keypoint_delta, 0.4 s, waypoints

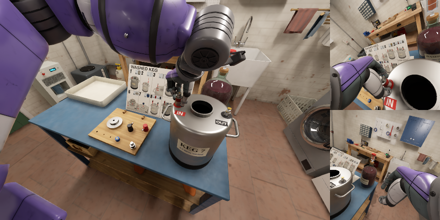R 405 130 138, -25 93 26, 21 -21 95, 20, tips 15 29 125, 24 64 125, 6 64 125, -10 40 66. L 51 234 309, 1 100 0, 33 0 -94, 28, tips 15 -25 124, 23 -68 126, 7 -69 126, -10 -40 66. Base. Head 18 43. Camera 522, 0 68 74, 100 0 0

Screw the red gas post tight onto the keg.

R500500500501499505499501496t500500500i500500500m500500500r500500500 L501501501516500527482501470t500494500i500507500m500507500r500500500 B500500500
